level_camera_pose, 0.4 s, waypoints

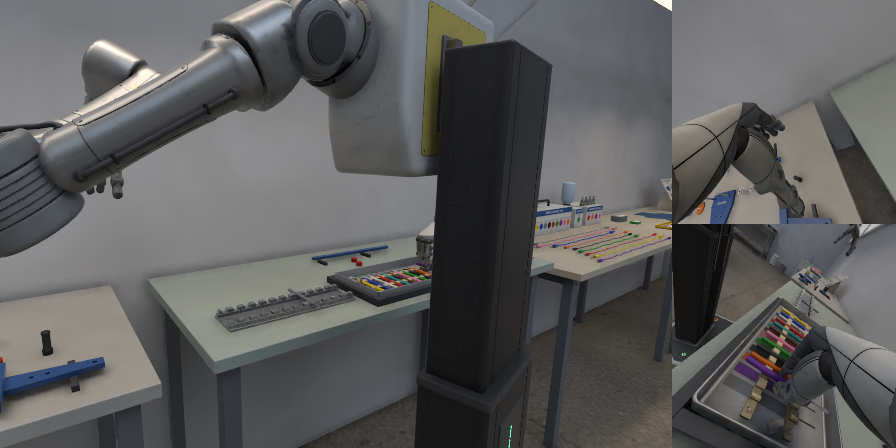R 312 374 1285, -4 100 -7, -82 -8 -57, 0, tips 17 39 134, 17 61 136, 7 47 72, -10 45 64. L -437 86 789, 0 100 0, 77 0 -64, 104, tips 9 10 133, 25 -112 135, 6 -113 135, -11 -113 131. Base. Camera 1261, 0 18 98, 100 -2 0
R578594571496600493418492443000t500500500i500500500m500500500r500500500 L391522447500600500577500436104t500500500i500500500m500500500r500500500 B500500500

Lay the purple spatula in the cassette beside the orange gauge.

R577596571494600494420492441000t502505499i501495499m500500501
